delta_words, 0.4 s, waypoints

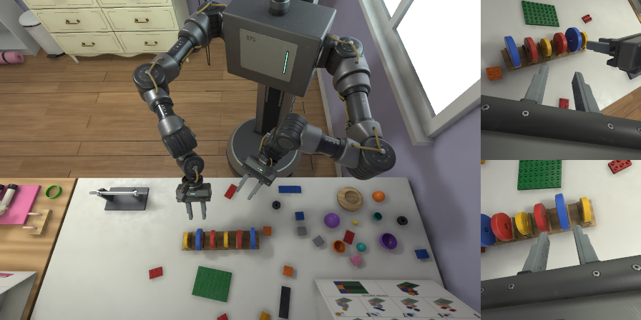R -172 821 189, 2 78 -63, -100 0 -2, 36. L -3 756 253, -52 62 -58, -82 -19 54, 36. Base. Camera 1692, -2 90 45, 100 2 0

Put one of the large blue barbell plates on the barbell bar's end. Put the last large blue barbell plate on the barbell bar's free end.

R right 0 L right 22 down 47 near 44 tipaway 6 ccw 25 tipright 10 B500500500
